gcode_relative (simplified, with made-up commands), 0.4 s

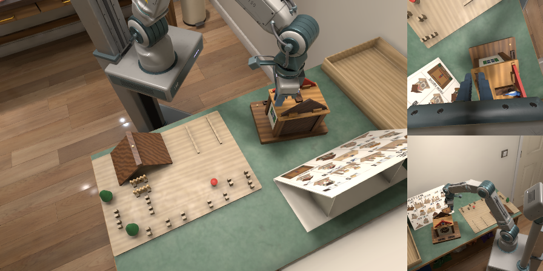R 575 -136 237, 1 -1 -100, -38 93 -1, 12. Base. Camera 583 -628 841, -24 43 -87, 92 39 -6

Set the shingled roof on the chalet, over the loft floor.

G91 G1 X-96.6 Y-54.6 Z-16.7 A0.0 B0.2 C-15.1 S33.9
